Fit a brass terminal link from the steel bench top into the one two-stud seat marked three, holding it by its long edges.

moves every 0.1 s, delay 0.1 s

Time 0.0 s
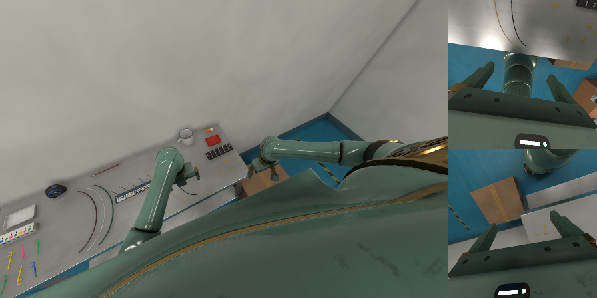C558 R541672323499600500408499461110e601586296 L455661305500600500592500539110e442613235

hold
R500501500 L500502500
R500506500e500507500 L500506500e500507500
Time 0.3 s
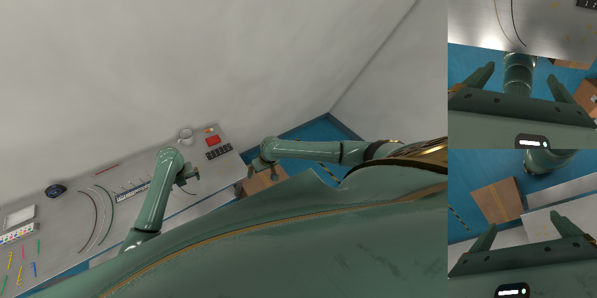C558 R541672323499600500408499461110e601586296 L456661306500600500592500539110e442613235

R500513500e500514500 L499513499e500514500
R500519499e500520500 L500519499e500520499
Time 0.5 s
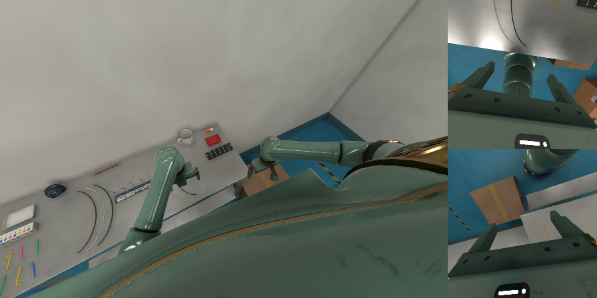C558 R541672323499600500408499461110e601586296 L456661306500600500592500539110e442612235

R500524500e499523499 L500524500e499521500
R500526500e499524499 L500526500e498522500
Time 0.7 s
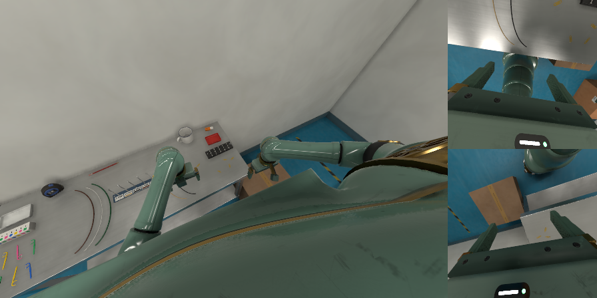C558 R541673323499600500408499461110e601585296 L456662305500600500592500539110e441612235

R500524500e499523500 L500524500e499522500
R500522499e500522500 L500522500e500522500
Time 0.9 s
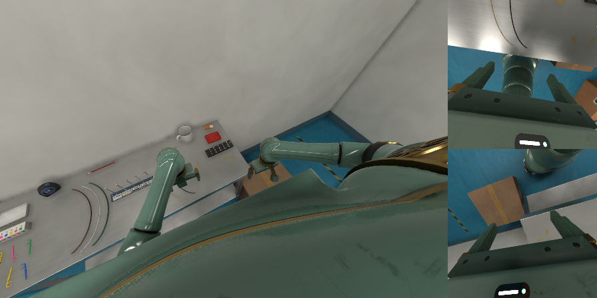C558 R541674323499600500408499461110e601586295 L456663305500600499592500539110e441612235

R500521499e500521500 L500521500e500522500
R500520500e500521501 L500520499e500522500
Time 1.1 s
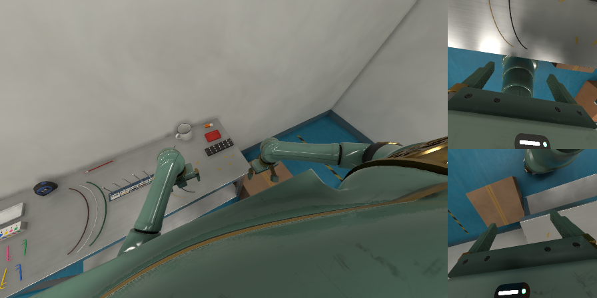C558 R541674322499600500408499461110e601586295 L456663305500600500592500539110e441612234

R499520500e500521501 L500520499e500522500
R499520500e500521501 L500521500e500522500
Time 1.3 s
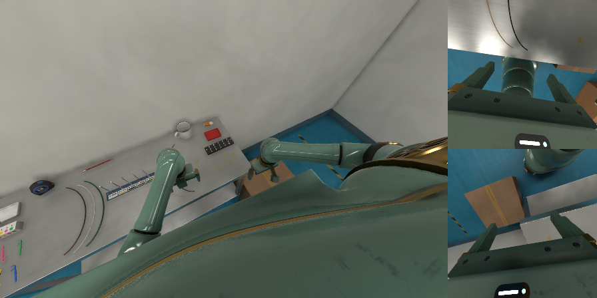C558 R541674322499600500408499461110e601586295 L456663304500600500592500539110e441612234

R500522499e500522501 L500522500e500522500
R501522500e500521500 L500521500e500522500
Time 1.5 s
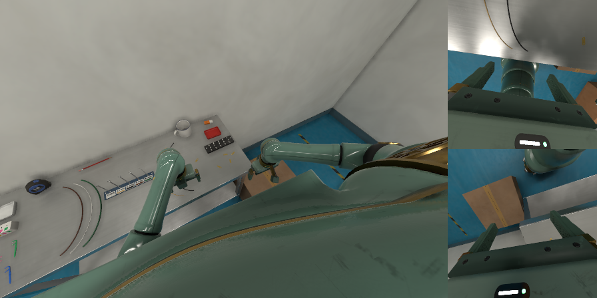C558 R541674322499600500408499461110e601586294 L456663304500600500592500539110e441612234

R500521500e500521501 L500520500e500522500
R500520500e500521501 L500521500e500522500
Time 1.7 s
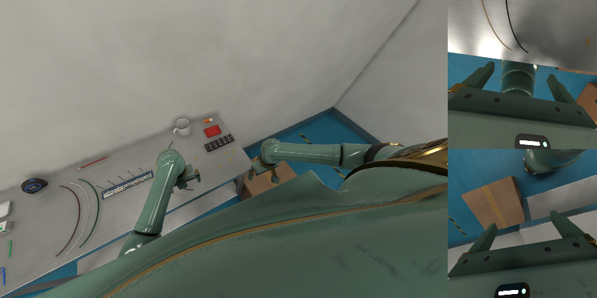C558 R542674321499600500408499461110e602587294 L456663304500600500592500539110e442614233

R500519500e501521501 L500520500e501522500
R500516500e502519501 L500516499e502522500
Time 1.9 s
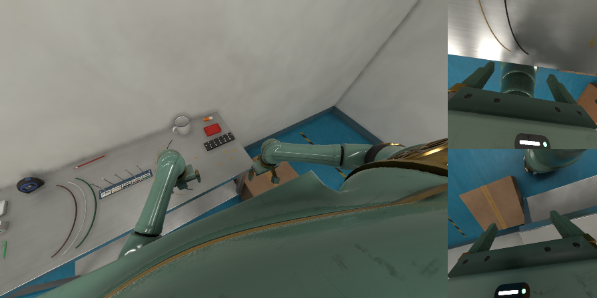C558 R542674321499600500408499461110e602586294 L456663303500600500592500539110e442612233

R500509500e502513502 L500509500e503517500
hold
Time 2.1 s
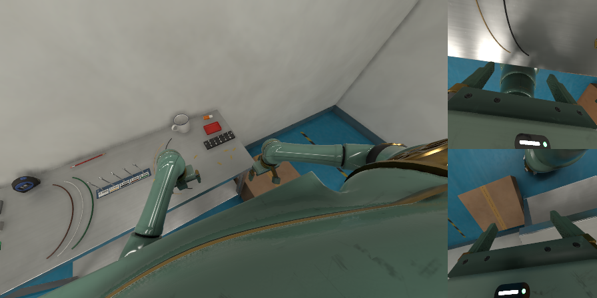C558 R542672320499600500408499461110e602586293 L457661302500600500592500539110e442613232

R500500500
L500500499
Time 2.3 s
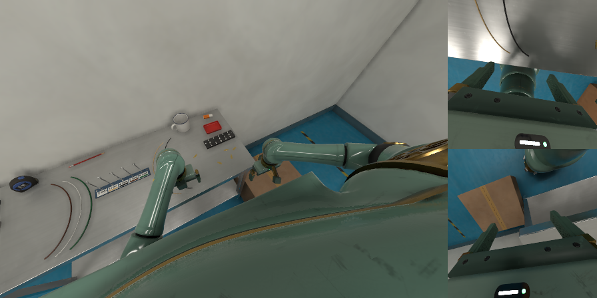C558 R542671320499600500408499461110e603586294 L457660303500600500592500539110e443614232

hold
hold
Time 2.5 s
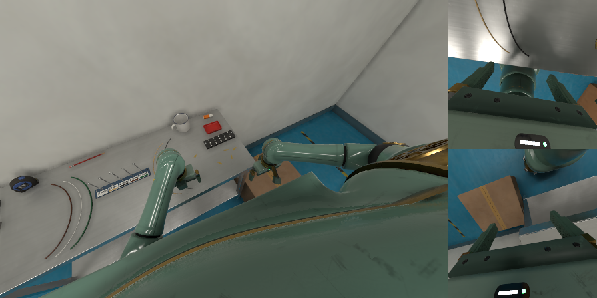C558 R542672320499600500408499461110e603586294 L457661303500600500592500539110e443614232

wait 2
Re501502501 Le501504500
hold
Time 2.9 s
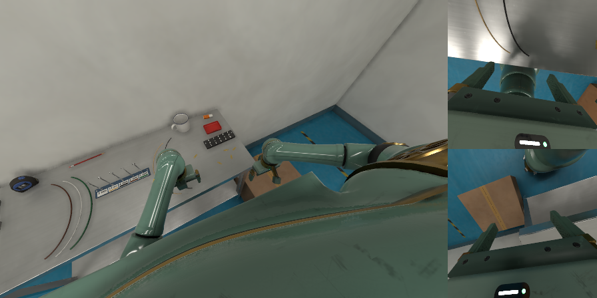C558 R542672320499600500408499461110e603586294 L457661302500600500592500539110e443614232

hold
hold
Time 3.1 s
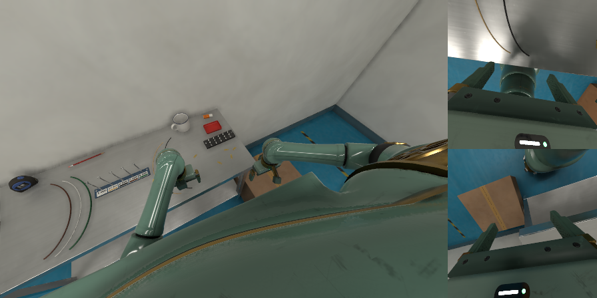C558 R542671320499600500408499461110e603586294 L457660302500600500592500539110e443614232

hold
R498499500500499500460
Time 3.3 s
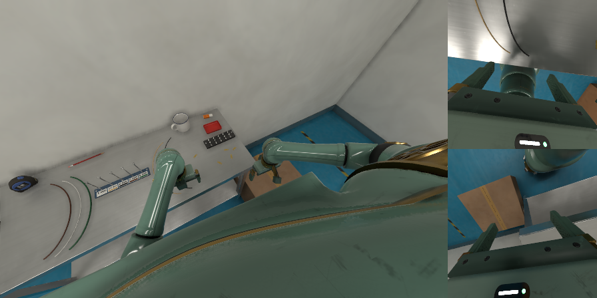C558 R542671320499600500408499461110e603586294 L457660302500600500592500539110e443614232

R490495504500496500460 L498498499
R479489509500492499460 L497495498e495501500
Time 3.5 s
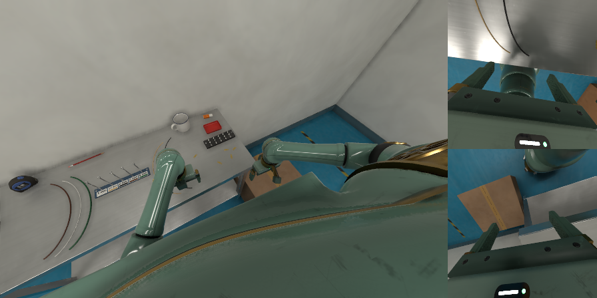C558 R542670320499600500408499460089e603586294 L457660302500600500592500539110e443614232

R464482515500487499460 L494492497
R451477519500483500463 L490488496
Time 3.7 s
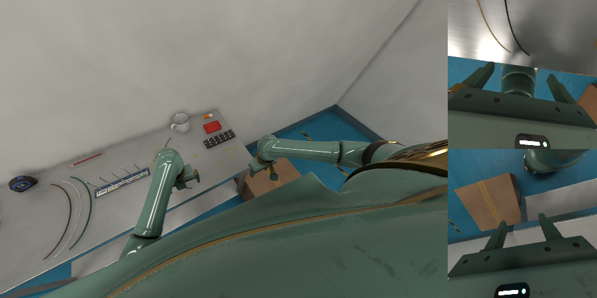C558 R536668323500600500411500453051e600587296 L456658302500600500592500539110e443614232

R445475522500481500500 L488485495
R444476523500480500500 L487483494e500501497
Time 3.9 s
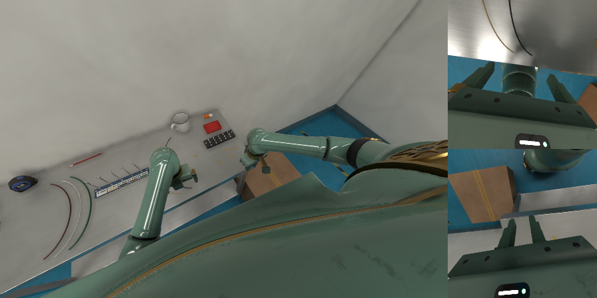C558 R525662327500600500419500442028e594590300 L454655301501600500592500539110e443614231

R443477523500480500500 L487482494e499500498
R444478523500481500500 L486483494e499500499
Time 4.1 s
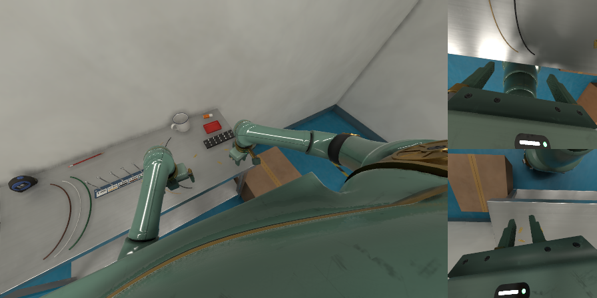C558 R513657332500600500428500430028e583592306 L451652300501600500592499539110e443614230

R452482519500484500500 L488484495e502500499
R463487515500487500500 L490487495e502500500
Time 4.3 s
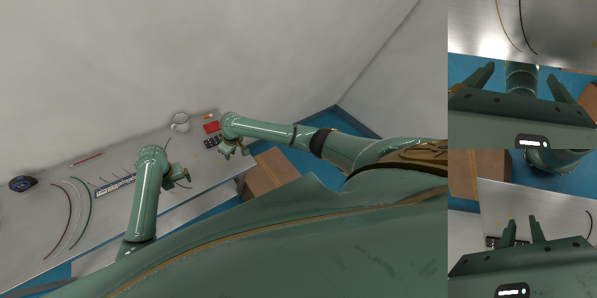C558 R502653337500600499438500421028e572592311 L448648299501600500592499539110e443614230

R475492510501491500500 L494490496e500500501
R485495506501495500500 L496494498e498500501
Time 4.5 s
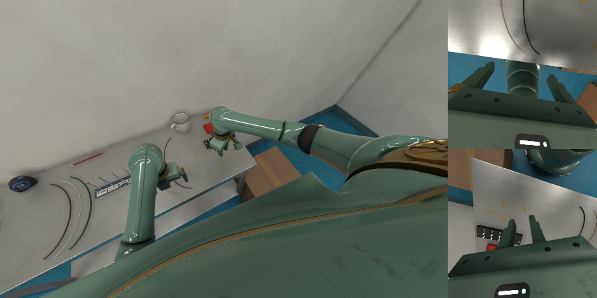C558 R494651340500600499446500416028e564592314 L446645298501600500592499539110e443614229

R493497502 L497497499e499500501
hold
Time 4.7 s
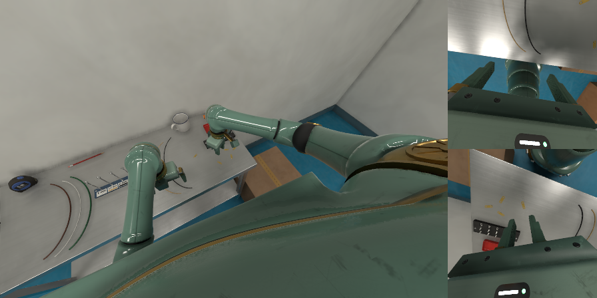C558 R492650341501600500448500415028e560591315 L445644297501600500592499539110e443614230

R500500500500500501500
hold
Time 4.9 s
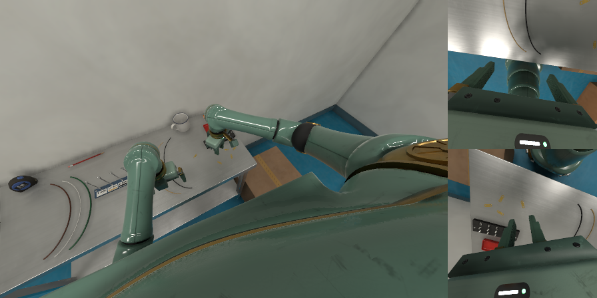C558 R492650341500600500448500415028e559591315 L445644297501600500592500539110e442614230

hold
hold
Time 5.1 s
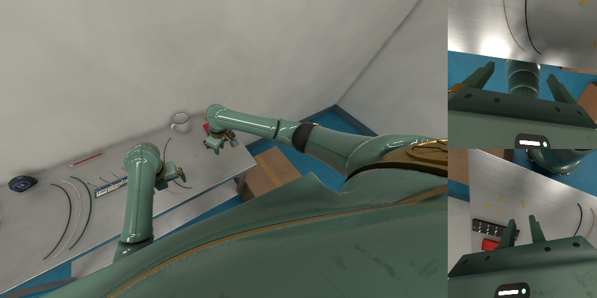C558 R492650341500600500448500415028e560591315 L445644297501600500592500539110e442614230

R500504500e501502502 L500504500e500504500
R501512499e501508505 L501511500e501512500
R501520500e502515506 L500519500e500520500
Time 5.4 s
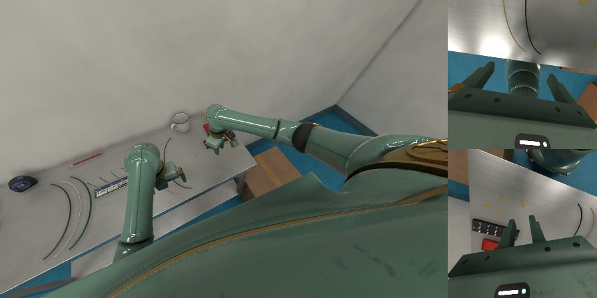C558 R492650341500600500448500415028e560591315 L445645297501600500592500539110e442614230

R500526500e501519506 L500526500e496523499
R500526500e500519505 L500527500e494523499
